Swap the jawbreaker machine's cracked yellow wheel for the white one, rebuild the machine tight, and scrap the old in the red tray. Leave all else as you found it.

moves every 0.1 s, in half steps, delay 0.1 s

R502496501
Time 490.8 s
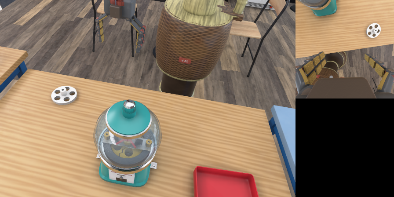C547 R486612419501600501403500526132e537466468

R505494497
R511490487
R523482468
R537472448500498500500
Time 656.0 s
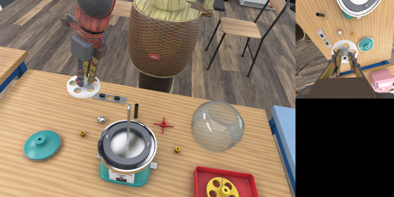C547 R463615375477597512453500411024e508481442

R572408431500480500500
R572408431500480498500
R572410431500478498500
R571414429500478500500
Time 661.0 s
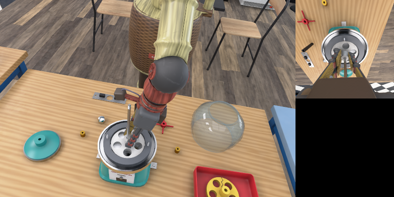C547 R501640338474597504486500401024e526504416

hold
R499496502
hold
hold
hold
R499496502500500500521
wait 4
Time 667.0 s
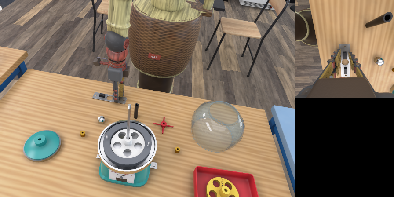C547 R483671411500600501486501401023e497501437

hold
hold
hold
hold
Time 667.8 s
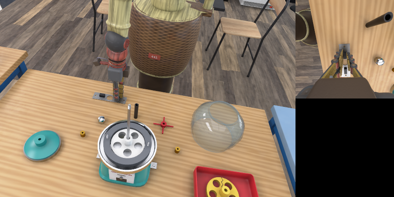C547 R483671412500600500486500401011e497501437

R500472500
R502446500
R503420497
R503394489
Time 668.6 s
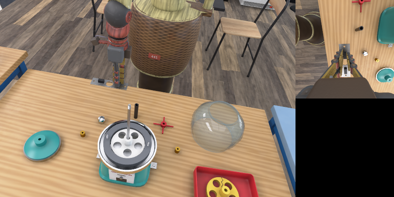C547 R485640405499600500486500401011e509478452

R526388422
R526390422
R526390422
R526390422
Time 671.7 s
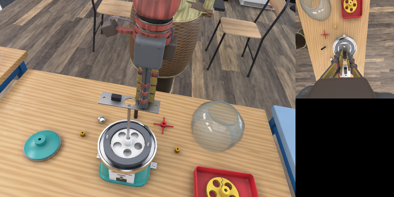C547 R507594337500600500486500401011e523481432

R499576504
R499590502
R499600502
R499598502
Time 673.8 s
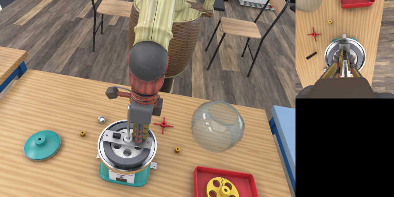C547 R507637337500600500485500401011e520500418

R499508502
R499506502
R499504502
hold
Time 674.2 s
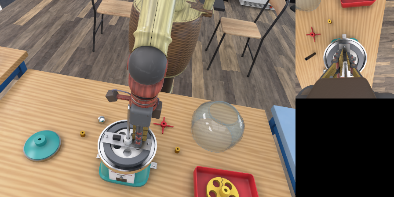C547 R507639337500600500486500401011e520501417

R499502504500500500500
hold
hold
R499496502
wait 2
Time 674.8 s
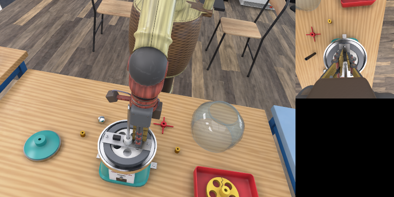C547 R507639337500600500486500401011e520502417

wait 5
R499496502500500500517
hold
hold
hold
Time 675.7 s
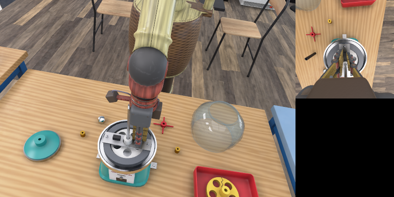C547 R507639337500600500486500401015e520502417

hold
hold
R499494502
R501486504
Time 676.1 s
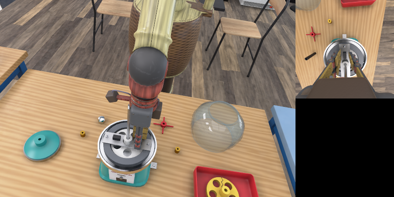C547 R507639337500600500486500401028e520502417

R501472504
R499442502
R499414502
R499388502
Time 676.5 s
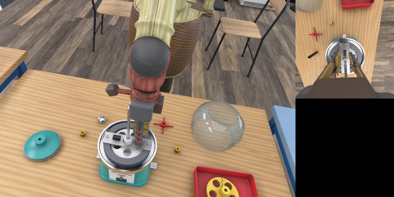C547 R507628337500600500486500401028e521495421

R499376506
R499368502
R499372502
R499390502
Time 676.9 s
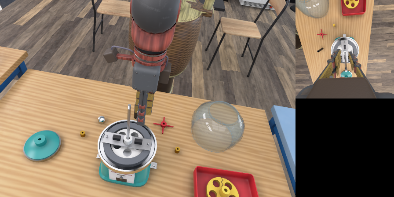C547 R507602338500600500486499401028e522483430

R500412502
R507444504502498500500
R514472507500496500500
R523506511500492500500
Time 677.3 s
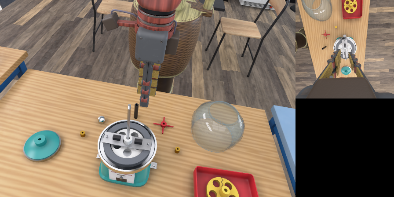C547 R509590338500600500487500401028e524479434

R530532513500488500500
R541562517500482500500
R550584521500478500500
R557598523500474498500
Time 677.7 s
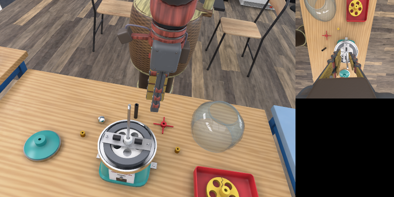C547 R517602341499600500499500400028e527481432

R561604524500472498500
R563606524500470500500
R563608524500470500500
R559610523498472499500
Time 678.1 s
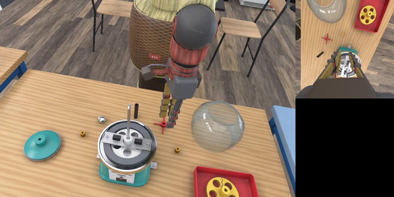C547 R531625345499600501520501402028e533489426

R553612522498472499500
R546614520500472500500
R541612517500472500500
R532598513498476499500
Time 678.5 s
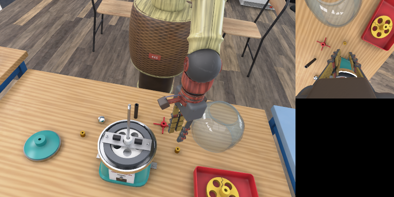C547 R541650349499600501540501408028e538502418

R523578511498482499500
R512552507498490499500
R505532505
hold
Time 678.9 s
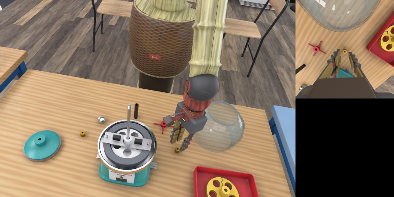C547 R545663350500600500548500412028e540510414

R499500502
R499496502500500500500
hold
R498496500
hold
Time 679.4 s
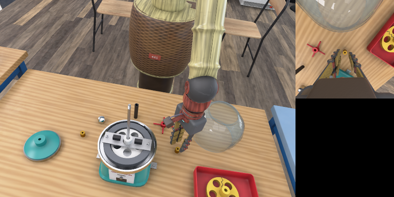C547 R545664350500600500548500412028e541510414

hold
R499498502
R499508502
R499520502500500500481
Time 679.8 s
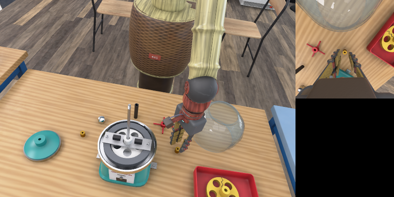C547 R544664350500600500548500412028e540511414

R499526502
R500524502500500500479
R499514502
R499502502
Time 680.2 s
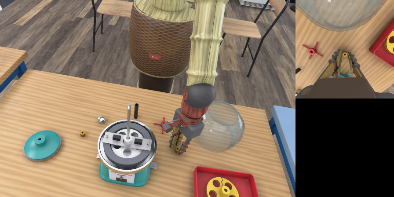C547 R544670350500600501548501412017e541515412

hold
hold
hold
hold
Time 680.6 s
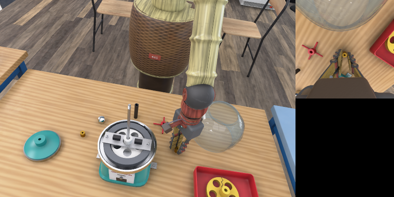C547 R544670350500600501548501412017e541515412

hold
R499494502
R499484502
R499472502498498500500
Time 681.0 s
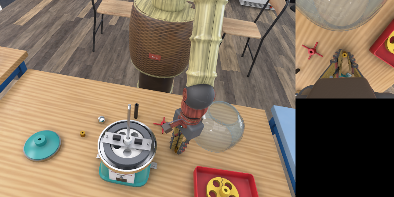C547 R544670350500600501548501412016e541515412

R496450499498494500500
R491430498500488500500
R482410494502478500500
R473398492502468500500
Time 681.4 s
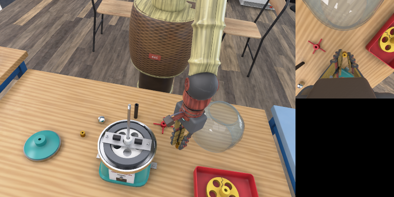C547 R543658350500600500553500415016e540508415

R469392489502460500500
R464390486500458500500
R452404479500458500500
R438422474500460502500
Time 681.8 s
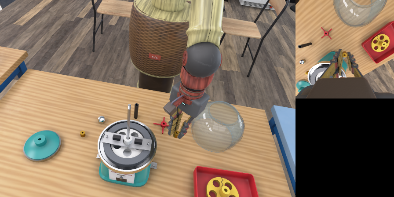C547 R535634346500600499577499437016e535493423

R425442469502460501500
R420456466500462500500
R427474470500470500500
R443488477498476500500
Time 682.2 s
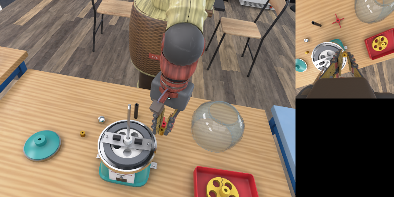C547 R519626338501600500591500459016e527493422

R464510486499484502500
R480526494499492502500
R492532500
R498524500
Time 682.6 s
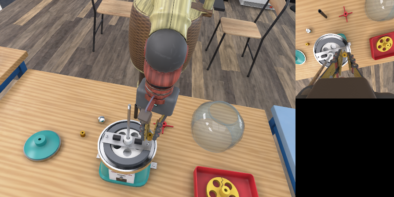C547 R514630336500600500594500466016e524497420

R499512504
R499502504
hold
hold
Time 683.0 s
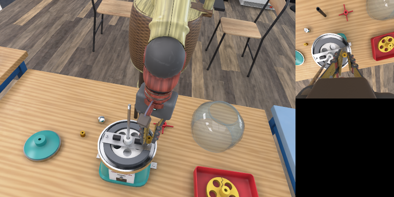C547 R514632336499600500594500466016e524498419

hold
R500502502
R500506502
R499508502
R499506502
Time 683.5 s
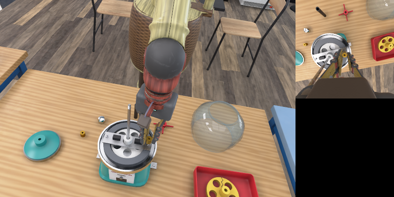C547 R514634336500600500594500466016e524499418

R499506502
R499510502
R499510502
R499496502
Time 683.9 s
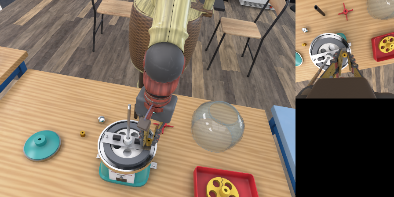C547 R515636336499600500594500466016e524500418

hold
hold
hold
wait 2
R497496503500532498500
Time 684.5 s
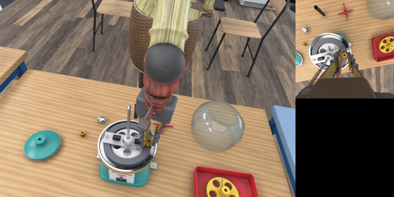C547 R515636336500600500594500466016e524500418

R497496503500568498500
R497496503500596498500
R497496503500610500500
R497496503500618498500
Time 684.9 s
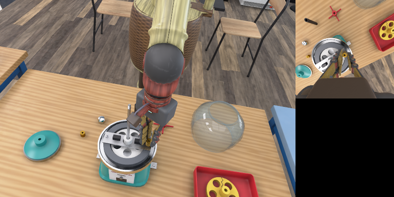C547 R515636336500600500572500431016e524500418

R497496503500620498500
R497496503500620498500
R497496503500620500500
R497496503500622500500
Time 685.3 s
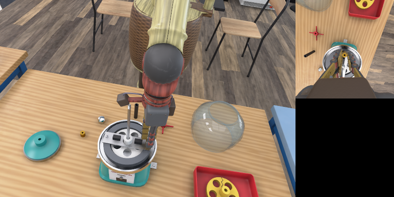C547 R514636336500600500484500401016e524500418

R497496505500622498500
R497496505500620498500
R497496505500620498500
R497496505500620500500
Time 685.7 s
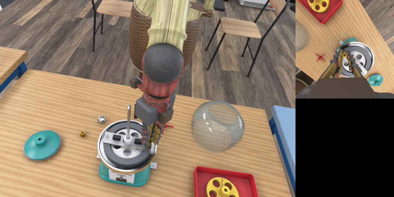C547 R514636336500600500414500449016e524500418

R497496505500620498500
R497496505500620498500
R497496505501620498500
R497496503500620498500
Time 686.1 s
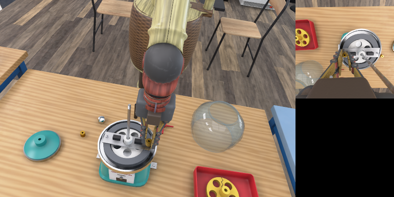C547 R514636336500600500406500533016e524500418

R497496505500620498500
R497496505500620498500
R497496505500620498500
R497496505500620500500
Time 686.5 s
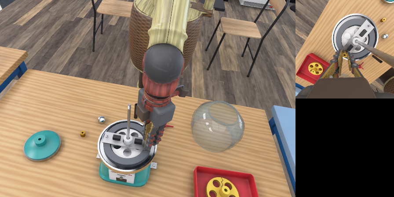C547 R514636336500600500464500593016e524500418

R497496503500620500500
R497496503500620500500
R497496503500620500500
R497496503500622498500
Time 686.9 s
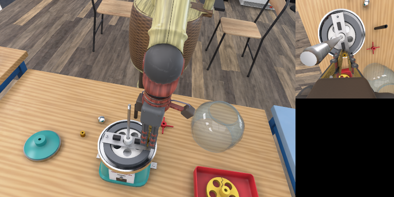C547 R515636336500600500539500592016e524500418

R497496503500618498500
R497496503500604500500
R497496503500584500510
R497496505500550500508
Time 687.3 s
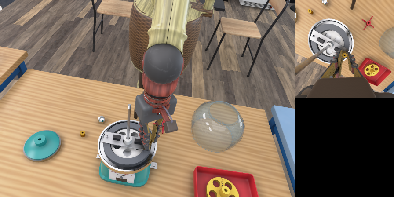C547 R515636336500600500596500527016e524500418

R497496505500520500500
hold
hold
hold
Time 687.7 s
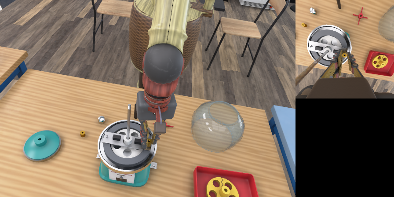C547 R514636336500600500599500511021e524500418

hold
hold
hold
hold
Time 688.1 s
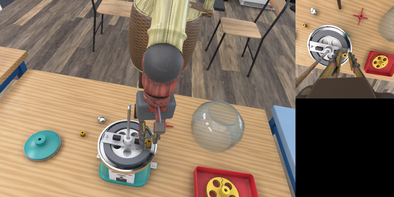C547 R514636336500600500599500512024e524500418

R500496502
hold
hold
hold
R499496502500468500500
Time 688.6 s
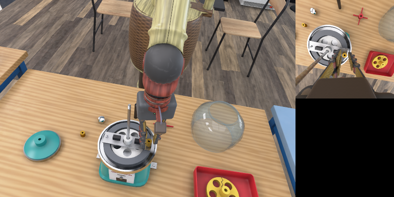C547 R515636336500600500599500512024e524500418

R499494502500432500500
R499492502500404500500
R499492502500388500500
R499494502500382502500
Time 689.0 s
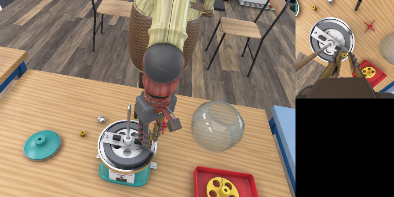C547 R515635336500600500573500568024e524500418

R499496502500380502500
R499498502500380500500
R499498502500380500500
R499496502500380500500
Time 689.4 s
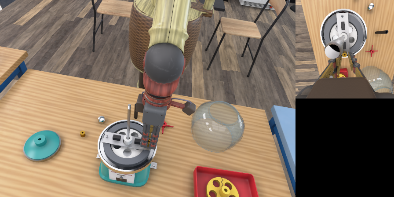C547 R514635336500600500495500600024e524500418

R499496504500380500500
R499496502500380500500
R499496502500380500500
R499496502500380500500
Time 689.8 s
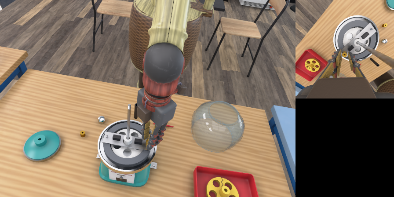C547 R515635336500600500427500568024e524500418

R499496502500380500500
R499496502500380500500
R498496500498380500500
R499496502498380500500
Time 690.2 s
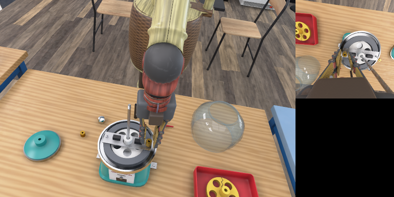C547 R514635336500600500403500477024e524500418

R499496502500380502500
R499496502500380502500
R500498502500380500500
R499498502500382500500
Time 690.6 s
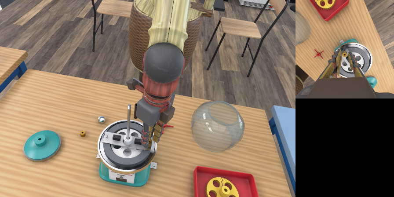C547 R515635336500600500455500411024e524500418

R499496502498382500500
R499496502498380500500
R501496504500380502500
R500496502500380502500
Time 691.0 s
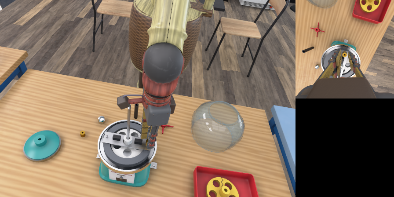C547 R514635336500600500539500408024e524500418

R500498502500382500483
R499498502500396500500
R499498504500416500500
R499496502500450500500
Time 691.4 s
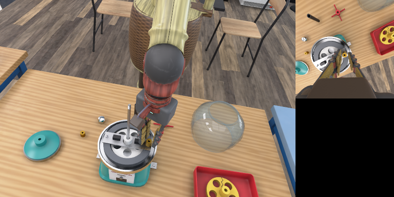C547 R515636336500600500591500459023e524500418

R499496502500486500500
R499496502498530500500
R499496502498566499500
R499496502500594498500
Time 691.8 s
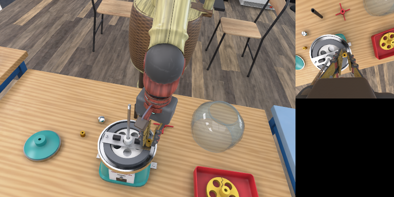C547 R515636336500600500584500446017e524500418

R499496502500612498500
R499496502500618500500
R499496502500620500500
R499496502500620498500
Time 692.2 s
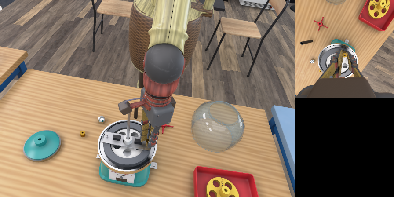C547 R515636336500600500517500401016e524500418

R499496502500620498500
R499496502500620498500
R499496504500620498500
R499496504500620498500
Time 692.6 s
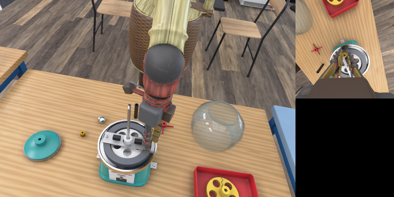C547 R514636336500600500444500417016e524500418

R499496504500620498500
R499496504500620498500
R499496504500620498500
R499496504500620498500
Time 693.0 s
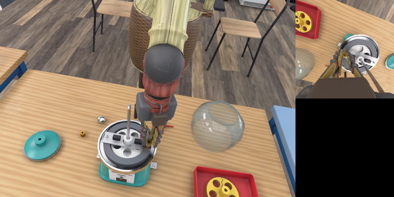C547 R514636336500600500400500501016e524500418

R499496504500620498500
R499496504500620498500
R499496504500620498500
R499496504500620498500
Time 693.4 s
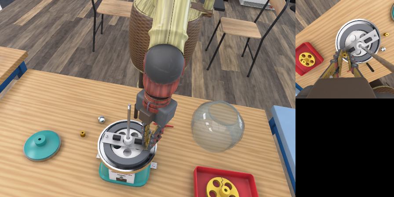C547 R514636336499600500428499570016e524500418

R499496504498620499500
R499496504498620499500
R499496504500620498500
R499496502500620498500
